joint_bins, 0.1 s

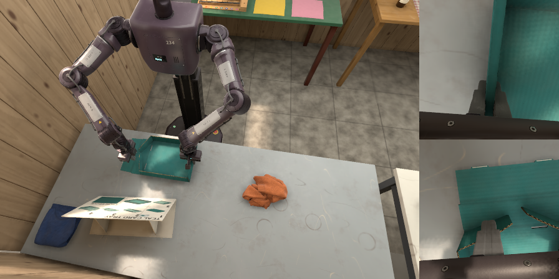R joints 76 33 -104 80 -66 -8 47, 500 -176 84, -1 1 -100, -100 1 1, 0. L joints 76 28 -118 85 -55 -10 -33, 448 142 27, 0 0 -100, 0 -100 0, 9. Torso joints 832. Base. Camera 924 356 1231, -46 -10 -88, -17 99 -3

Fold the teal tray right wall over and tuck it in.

124 124 127 122 132 127 125 1 128 128 128 128 128 128 128 0 128 128 128 128
